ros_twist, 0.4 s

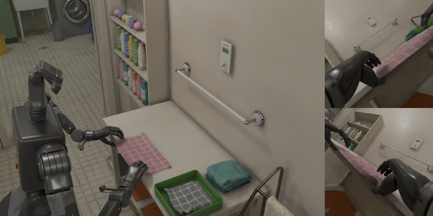R 430 -61 746, 59 52 -62, 46 41 79, 52, tips 15 14 124, 21 81 125, 4 81 125, -13 79 122, -28 80 110. L 433 230 748, 73 -29 -62, -55 28 -79, 45, tips 15 -18 125, 21 -78 125, 4 -78 125, -13 -78 121, -28 -80 110. Base. Camera 1 -1249 1841, 37 78 -50, 90 -44 -2

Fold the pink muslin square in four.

right_twist: {linear: {x: -0.006, y: -0.005, z: 0.019}, angular: {x: 0.00, y: 0.00, z: 0.00}}
right_gripper: {position: 0.040}
right_thumb: {thumb_x: 0.000, thumb_y: 0.004, thumb_z: 0.001}
right_index: {index_x: 0.000, index_y: -0.014, index_z: 0.002}
right_middle: {middle_x: 0.000, middle_y: -0.016, middle_z: 0.002}
right_ring: {ring_x: 0.000, ring_y: -0.011, ring_z: 0.000}
right_little: {little_x: 0.000, little_y: -0.009, little_z: 0.000}
left_twist: {linear: {x: -0.008, y: 0.004, z: 0.009}, angular: {x: 0.00, y: 0.00, z: 0.00}}
left_gripper: {position: 0.034}
left_thumb: {thumb_x: -0.001, thumb_y: 0.000, thumb_z: 0.002}
left_index: {index_x: 0.000, index_y: 0.013, index_z: 0.000}
left_middle: {middle_x: 0.000, middle_y: 0.014, middle_z: 0.002}
left_ring: {ring_x: 0.000, ring_y: 0.014, ring_z: 0.000}
left_little: {little_x: 0.000, little_y: 0.012, little_z: 0.000}
cmd_vel: {linear: {x: 0.000, y: 0.000}, angular: {z: 0.000}}
